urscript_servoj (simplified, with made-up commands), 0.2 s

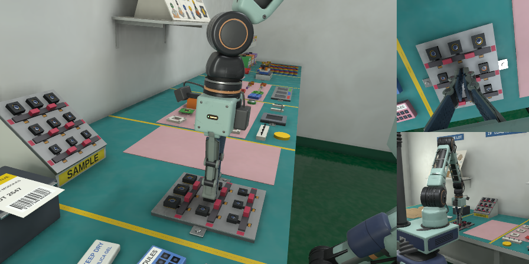R joints -27 35 -1 109 1 35 25, 451 211 33, 1 1 -100, 1 -100 -1, 5. Torso joints 308. Base. Camera 330 708 330, 28 -90 -34, -94 -32 8
servoj([-0.4703, 0.6170, -0.0127, 1.8964, 0.0251, 0.6188, 0.4286])
rq_move(246)
set_torso([0.308])
set_base([0.000, 0.000, 0.0000])

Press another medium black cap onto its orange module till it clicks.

servoj([-0.4707, 0.6051, -0.0136, 1.9039, 0.0243, 0.6222, 0.4293])
rq_move(244)
set_torso([0.307])
set_base([0.000, 0.000, 0.0001])
